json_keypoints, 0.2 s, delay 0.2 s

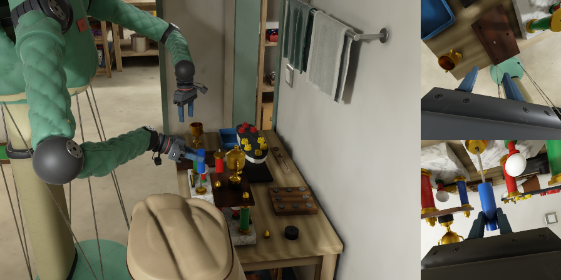R 569 -254 195, 90 8 -42, -9 100 -1, 27. L 517 66 212, 0 0 -100, -57 -82 0, 55. Base. Camera 549 -1619 980, 4 88 -46, 100 -4 0
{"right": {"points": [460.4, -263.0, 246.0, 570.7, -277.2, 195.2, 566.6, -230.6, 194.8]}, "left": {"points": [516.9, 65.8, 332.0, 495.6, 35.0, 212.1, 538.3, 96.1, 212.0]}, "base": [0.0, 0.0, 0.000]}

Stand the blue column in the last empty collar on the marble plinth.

{"right": {"points": [460.7, -263.2, 184.6, 569.8, -263.9, 133.5, 568.0, -244.0, 133.3]}, "left": {"points": [517.3, 65.7, 331.7, 496.0, 35.0, 211.8, 538.8, 96.0, 211.7]}}
